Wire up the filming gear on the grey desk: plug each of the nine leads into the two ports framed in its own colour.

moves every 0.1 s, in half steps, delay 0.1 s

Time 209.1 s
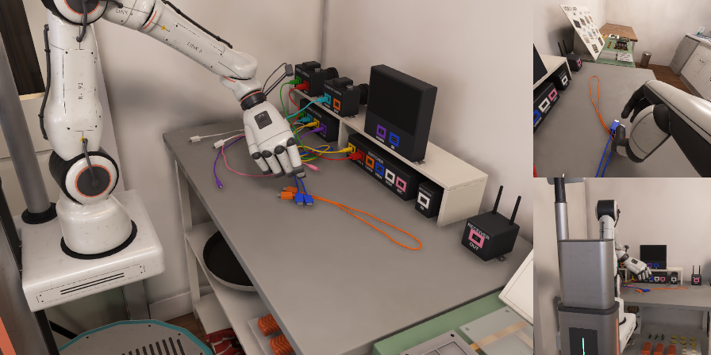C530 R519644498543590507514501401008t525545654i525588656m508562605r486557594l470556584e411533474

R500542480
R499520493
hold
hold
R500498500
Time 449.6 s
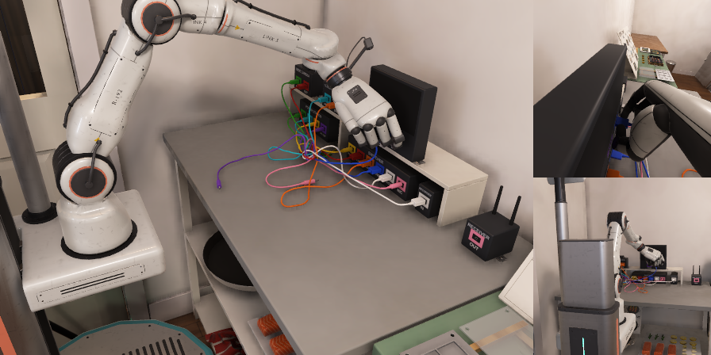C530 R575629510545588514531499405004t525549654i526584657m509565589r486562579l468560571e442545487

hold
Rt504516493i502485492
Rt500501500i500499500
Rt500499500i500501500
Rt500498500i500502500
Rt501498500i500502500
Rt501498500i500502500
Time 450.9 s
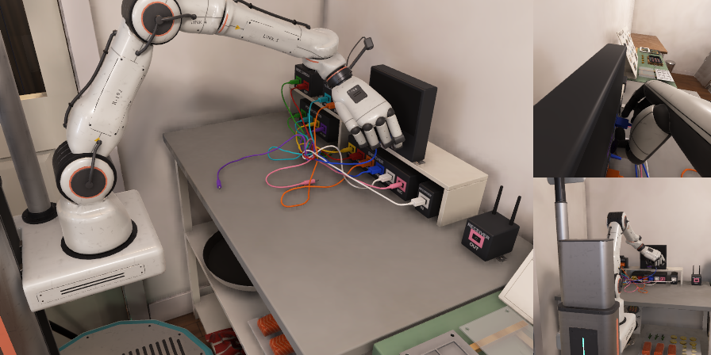C530 R575629510545588514531499405013t524542655i524591657m509561601r486559587l469556579e442545487

R476464489m500500502
R462456483m500500502
R440462482500502500500r500500503l501501502
R418480483500506500500
R407504491501506498500l500501502
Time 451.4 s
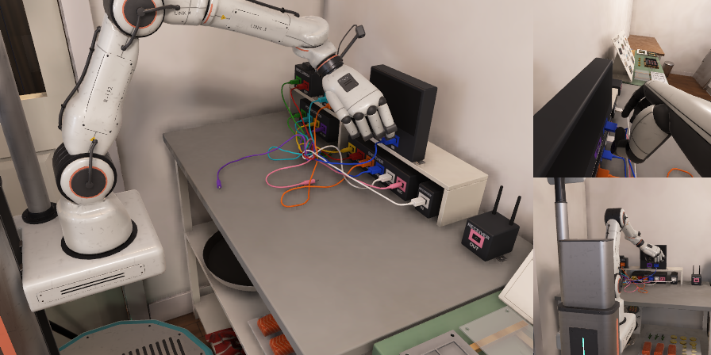C530 R566620506546588514530499405013t524542655i524591657m509561605r486559590l470555583e433539482

R407524502501504498500r500499502
R406540510502504501500
R405544512501504503500r500499501
R405544512499504502500
R406546510499504502500
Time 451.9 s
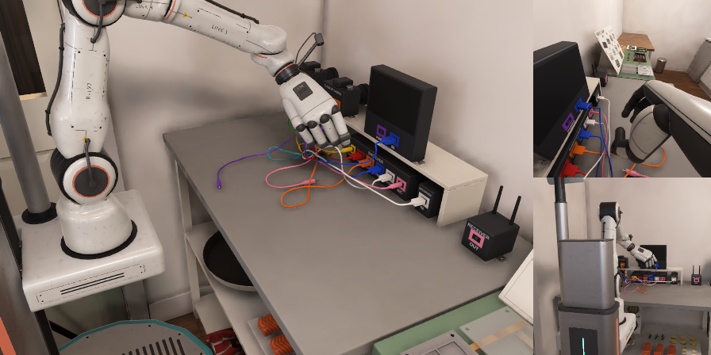C530 R541626507548587513526500403013t524542655i524591657m509561606r486558594l469555585e417534477

R409552512502504501500
R414558511
R430566510501502503500
R456578511
R480580511501502503500
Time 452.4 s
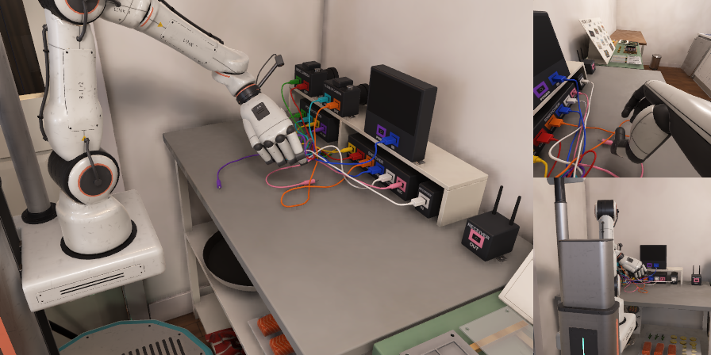C530 R518640510549586512523500403013t524542655i524591657m509561606r486557594l469555585e410533475

R499566508
R506542505
hold
hold
hold
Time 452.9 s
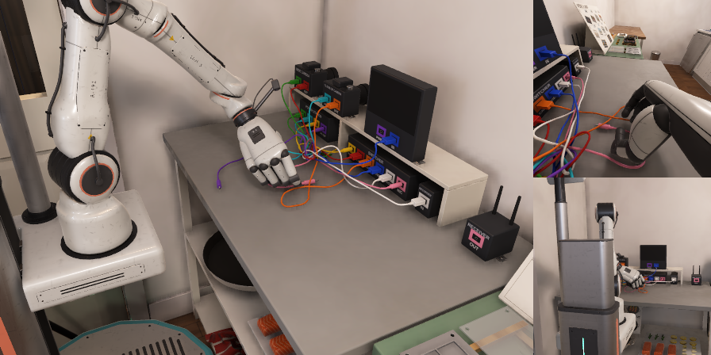C530 R517655512549587511522500403013t524542655i524591657m509561606r486557594l469555585e417535482

hold
R502504501t500505500i500494500
R505508502
R507512503500496500500i501494500
R507516503500492500500t500502500i501495499
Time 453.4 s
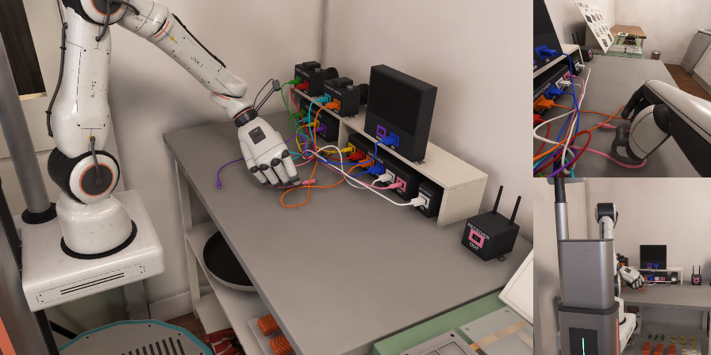C530 R517656513548587512523500403007t524546655i525587657m509561606r486557594l469555585e418535483

R504518500500492500500t500502500
R503516499t500502500
R502516501500498500500t500503500
R502516501t500502499i500497499m500501499l501500499
R501510498t501508496i501491496m500500496r500500497l501500497
